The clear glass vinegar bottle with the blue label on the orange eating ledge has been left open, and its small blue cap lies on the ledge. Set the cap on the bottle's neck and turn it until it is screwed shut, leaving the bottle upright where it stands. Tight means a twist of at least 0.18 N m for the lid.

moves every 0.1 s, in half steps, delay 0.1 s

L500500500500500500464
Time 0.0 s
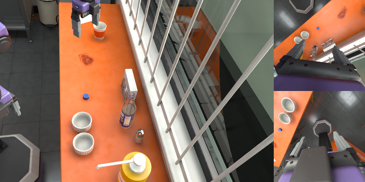C550 R423668341500600500445500417094e354627295 L474642436500600500555500583094e393602421

L501520498500494500500
L499552496500484500500
L498594491500470500500
L499626489500456500500e501518446
L497644489500444500500e509524438
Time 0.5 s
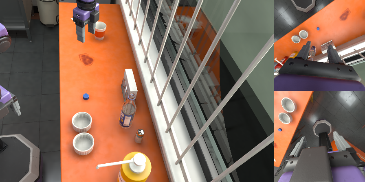C550 R423668341500600500445500417094e354627295 L474653435500600500545500589058e393603418

L499650489500438500500e516522451
L498650491502432501500e521520464
L498648493502430501500e529520471
L498646493501428498500e537520481
L498646493501430498500
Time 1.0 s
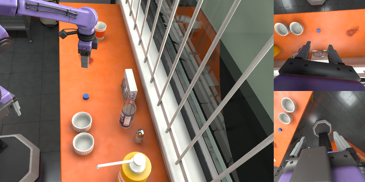C550 R423668341500600500445500417094e354627295 L474685433499600500498500600058e397608408

L498648493501430498500e554522493
L498650493500432500500e564528493
L499648496500436500500e571536491
L499642498500444500500e574546488
L499624498501456498500e567546490
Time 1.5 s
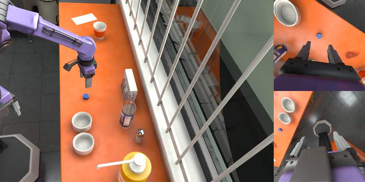C550 R423668341500600500445500417094e354627295 L474718431499600500449499586058e409613405

L499598498499468498500e554538494
L501562498499480498500e536526498
L501530498
hold
hold
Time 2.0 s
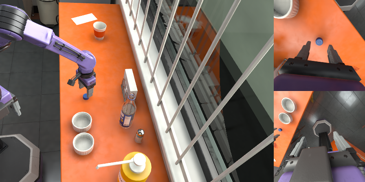C550 R423668341500600500445500417094e354627295 L474735431500600500434500575058e420621404

L500500500
hold
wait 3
L500526500
L500550500
L500564500
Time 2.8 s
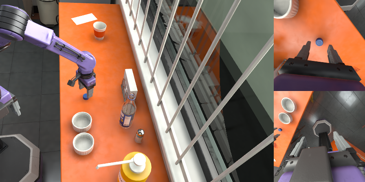C550 R423668341500600500445500417094e354627295 L474737431500600500434500575058e421621404

L500558500
L500536500
hold
hold
L498500499500500500460
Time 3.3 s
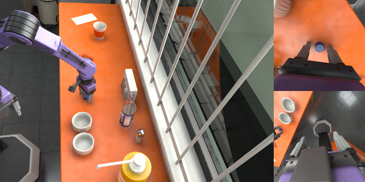C550 R423668341500600500445500417094e354627295 L474746431500600500434500575058e427626406

L500500500500500500460
L500500500500500500460
L502500501500500500469
L500500500
hold
hold
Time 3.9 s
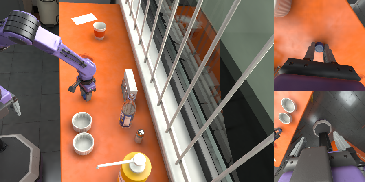C550 R423668341500600500445500417094e354627295 L474746431500600500434500575031e427626406

L500468500500498500500
L502432501500492500500
L503388497500482500500
L504362495500470500500
L511350491500458500500e420446502
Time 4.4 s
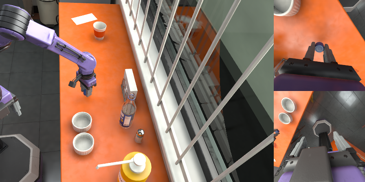C550 R423669341500600500445500417094e354627295 L475733431500600500429500571031e422621405

L520348487501450502500e431452516
L537354479501446502500e451466513
L552360471499444502500e470484504
L568374457500442500500
L582388446500440500500
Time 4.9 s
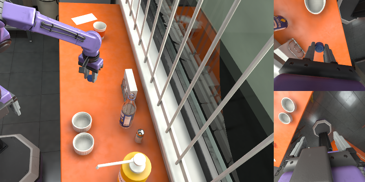C550 R423668342500600500445500417094e354627295 L481701427500600500408500539031e408613406

L597408436500440500500
L612426428500442500500
L622450422500444500500
L627470420498446499500
L621488424498452499500
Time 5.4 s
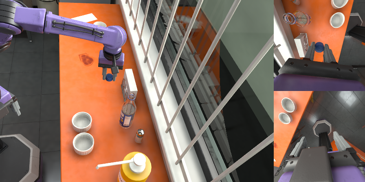C550 R423668341500600500445500417094e354627295 L503684412499600501400499497031e418618407

L610500427499460498500
L592508441499470498500
L572512452499478498500
L548512472499486498500
L526508489
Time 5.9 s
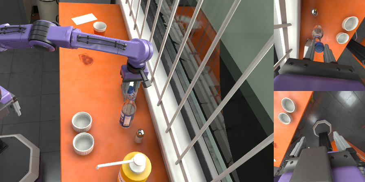C550 R423669341500600500445500417094e354627295 L524684398499600500404499472031e441639414

hold
hold
L499500498
hold
hold
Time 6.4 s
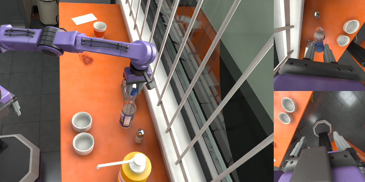C550 R423668341500600500445500417094e354627295 L526685398500600500405500470031e447647418

hold
hold
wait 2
L500502500
L500506500
L500510500
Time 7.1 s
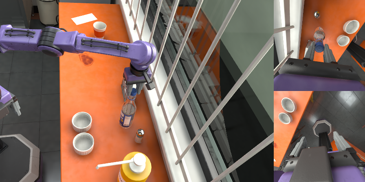C550 R423668341500600500445500417094e354627295 L526685398500600500405500470031e447647418

L500512500500498500500
L500514500
L500514500
L500514500500500500500
L500514500
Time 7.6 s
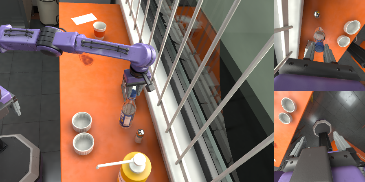C550 R423668341500600500445500417094e354627295 L526688398500600500405500469031e446646417

L500514500
L500512500
L498510499
hold
L500502500
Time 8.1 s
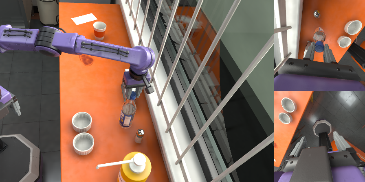C550 R423668341500600500445500417094e354627295 L526690398500600500405500470031e445645415

hold
hold
L500504500500526500500
L502506501500554500500
L502506501500586500500
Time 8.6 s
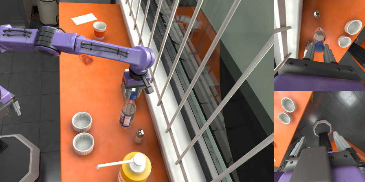C550 R423668341500600500445500417094e354627295 L526690398500600500404500473031e445645415

L502508501500608500500
L502508501500620500500
L502508501500626500500e502502494
L502508501500626500500
L502508499500628500500
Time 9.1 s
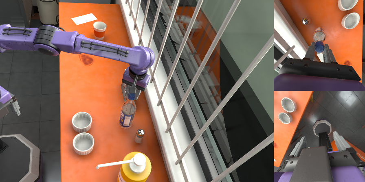C550 R423668341500600500445500417094e354627295 L526691398500600500412500547031e445645416

L502508501500628500500
L504508501500628500500
L504508501500626500500
L504508499500626500500
L504508499500628500500
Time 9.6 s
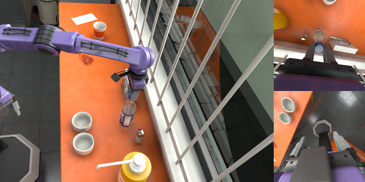C550 R423668341500600500445500417094e354627295 L526691398500600500487500599031e445644416

L504508499500628500500
L504508499500628500500
L504508499500628500500
L504510499500628500500
L504512499500626500500e501502496
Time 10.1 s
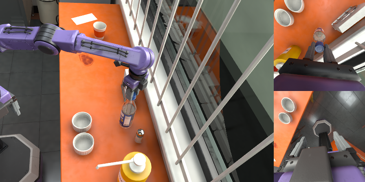C550 R422668341500600500445500417094e354627295 L526691398500600500573500568031e445644417

L504514499500626500500
L507518498500626500500
L507522498499622502500
L509524498499612502500
L509528498499592502500
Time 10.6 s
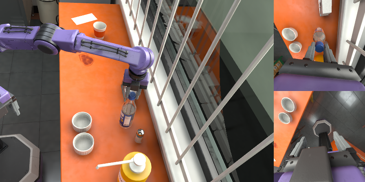C550 R422668341500600500445500417094e354627295 L526691398501600500598499482031e445645417

L509532498499568502500
L509532498502542501500
hold
hold
hold
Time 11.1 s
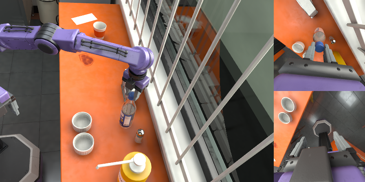C550 R422668341500600500445500417094e354627295 L526691398501600500579499438031e446645418

hold
hold
L509532498499502504500
L509532498499510504500
L509532498499522502500
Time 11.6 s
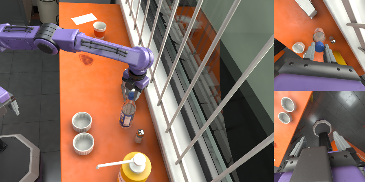C550 R422668341500600500445500417094e354627295 L526691398502600500578499438031e446645418

L509532498501534502500
L509532498501544502500
L509532498501548504500
L509532498499550504500
L509532498499550502500
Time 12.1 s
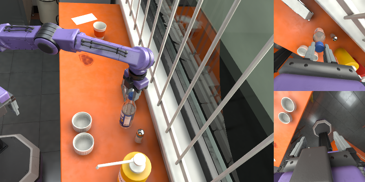C550 R422668341500600500445500417094e354627295 L526691398501600500561499421031e446645418

L509532498501546502500
L509532498501538502500
L509532498501530502500
L508532500
hold
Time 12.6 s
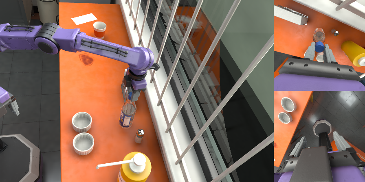C550 R422668341500600500445500417094e354627295 L527691398502600500534499406031e446645419

hold
hold
L504520501
L502510501
L500504500
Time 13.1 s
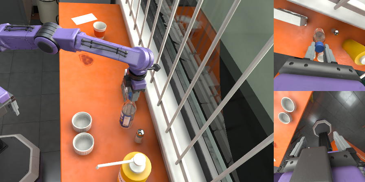C550 R422668341500600500445500417094e354627295 L527691398502600500531499405031e446644419

L499500502501502504525
hold
L498498501
hold
L498494499500500500538
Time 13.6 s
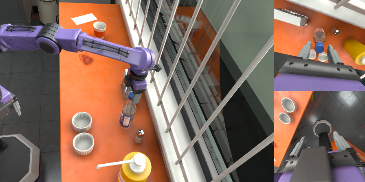C550 R423668341500600500445500417094e354627295 L527691398500600500530500405056e446645419

L498470499
L493444502
L477422508
L452418513e447400497
L428430519e416368495
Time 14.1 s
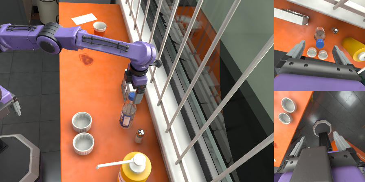C550 R423669341500600500445500417094e354627295 L526684398500600500530500405094e445643420

L416446524
L436470519
L466488511500500500500
hold
hold
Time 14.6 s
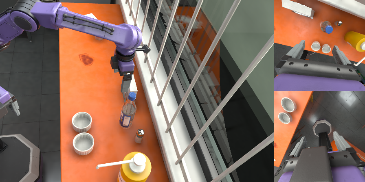C550 R422668341500600500445500417094e354627295 L512673402501600500530500405094e430621419

hold
hold
hold
hold
hold
